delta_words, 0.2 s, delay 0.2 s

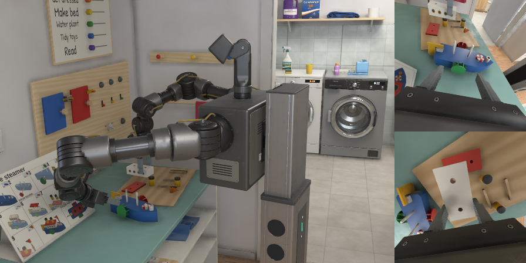R -249 665 1847, 0 100 1, 46 -1 89, 55. L -356 689 1561, 51 53 67, 80 0 -60, 76. Base. Camera 792, -1 26 97, 100 2 0

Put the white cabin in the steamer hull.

R left 6 up 17 near 105 cw 5 close 10 L right 1 B500500500
